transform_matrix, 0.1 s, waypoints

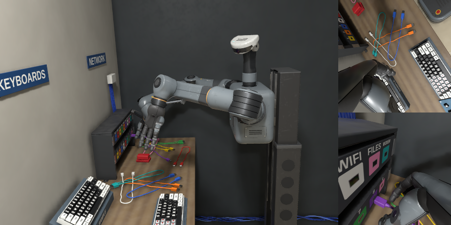R 653 -258 106, 42 0 -91, 0 -100 0, 25, tips 24 13 126, 25 64 125, 6 44 75, -13 40 67. L 471 362 290, 14 79 -60, -36 61 71, 96, tips 17 13 122, 29 -106 123, 6 -107 125, -18 -107 121. Base. Camera 292 1435 674, 10 -96 -25, -99 -9 -5
right matrix: 0.907 -0.001 0.422 0.653 0.000 -1.000 -0.002 -0.258 0.422 0.002 -0.907 0.106; gripper: 0.025; thumb: 0.024 0.013 0.126; index: 0.025 0.064 0.125; middle: 0.006 0.044 0.075; ring: -0.013 0.040 0.067
left matrix: -0.924 -0.355 0.142 0.471 -0.113 0.607 0.786 0.362 -0.365 0.711 -0.601 0.290; gripper: 0.096; thumb: 0.017 0.013 0.122; index: 0.029 -0.106 0.123; middle: 0.006 -0.107 0.125; ring: -0.018 -0.107 0.121
base: 0.000 0.000 0.000

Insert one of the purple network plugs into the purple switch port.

right matrix: 0.906 -0.007 0.424 0.654 -0.004 -1.000 -0.006 -0.259 0.424 0.004 -0.906 0.107; gripper: 0.024; thumb: 0.025 0.012 0.126; index: 0.025 0.063 0.125; ring: -0.013 0.041 0.067
left matrix: -0.924 -0.355 0.142 0.470 -0.113 0.607 0.786 0.362 -0.365 0.711 -0.601 0.290
base: 0.000 0.000 0.001
